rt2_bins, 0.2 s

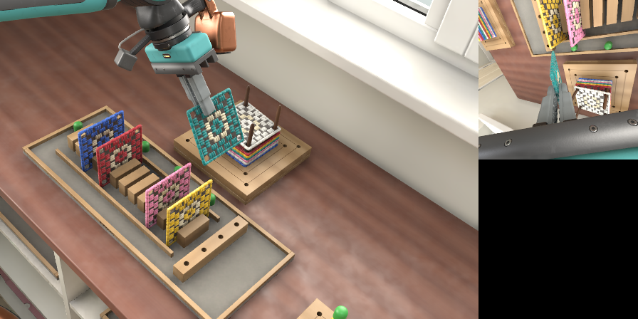R 565 -277 1008, 7 -50 -86, 14 86 -49, 5. Camera -34 -667 1593, 64 33 -70, 55 -83 11

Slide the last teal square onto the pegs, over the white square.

0 144 131 126 101 133 128 254
